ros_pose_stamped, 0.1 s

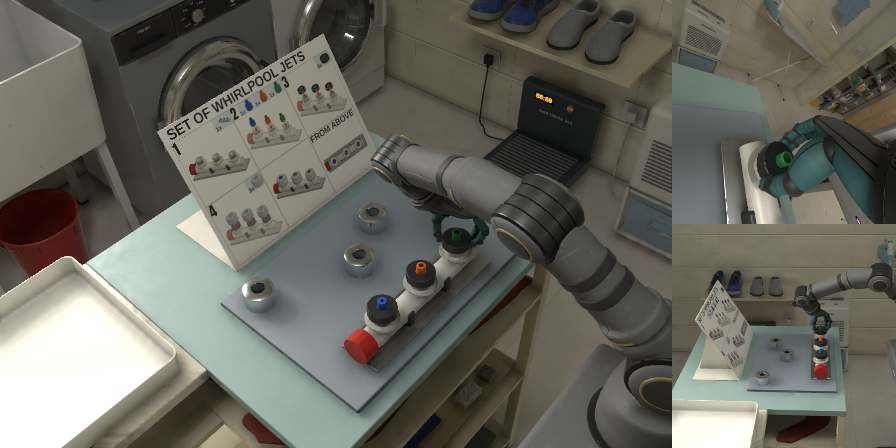R 462 -105 942, 1 0 -100, -79 -62 0, 44, tips 13 10 104, 18 67 105, 3 68 105. Base. Camera -15 642 1849, 51 -49 -70, -73 -68 -6
pose: {position: {x: 0.4623, y: -0.1054, z: 0.9418}, orientation: {x: 0.899, y: -0.438, z: 0.003, w: 0.000}}
gripper: {position: 0.0444}
thumb: {thumb_x: 0.0134, thumb_y: 0.0104, thumb_z: 0.1043}
index: {index_x: 0.0176, index_y: 0.0669, index_z: 0.1054}
middle: {middle_x: 0.0033, middle_y: 0.0677, middle_z: 0.1050}
base: {forward: 0.0000, left: 0.0000, turn_left: 0.000}

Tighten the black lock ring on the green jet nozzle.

pose: {position: {x: 0.4609, y: -0.1051, z: 0.9423}, orientation: {x: 0.713, y: -0.701, z: 0.000, w: -0.001}}
gripper: {position: 0.0294}
thumb: {thumb_x: 0.0149, thumb_y: 0.0246, thumb_z: 0.1024}
index: {index_x: 0.0175, index_y: 0.0576, index_z: 0.1041}
middle: {middle_x: 0.0035, middle_y: 0.0634, middle_z: 0.1041}
